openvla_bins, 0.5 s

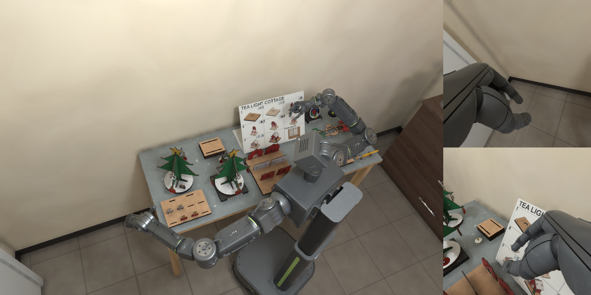R 376 -163 1753, -47 82 32, -74 -57 37, 8, tips 12 25 105, 13 54 106, 5 37 62, -8 34 55, -18 33 50. L -398 349 1572, 3 41 91, 95 26 -15, 7, tips 12 -25 104, 13 -53 105, 6 -36 62, -9 -34 56, -18 -33 50. Base. Camera 2436, 5 -59 -80

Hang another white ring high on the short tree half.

128 128 128 128 128 128 25 128 128 128 128 128 128 128 128 128 128 128 128 128 128 128 178 93 162 167 230 190 25 128 128 128 128 128 128 128 128 128 128 128 128 128 128 128 128 128 128
